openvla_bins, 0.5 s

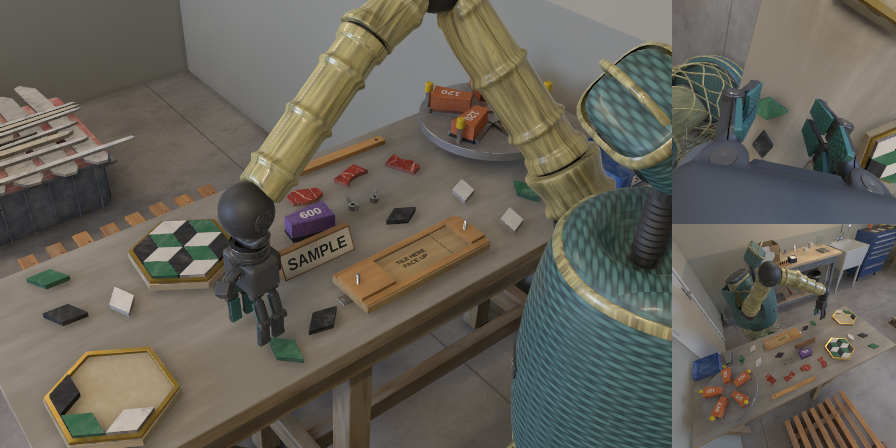R -135 162 1323, 0 79 61, -68 -45 58, 65. Base. Camera 1039, 0 -79 -62

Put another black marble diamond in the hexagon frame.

195 98 175 129 156 151 148 128 128 128
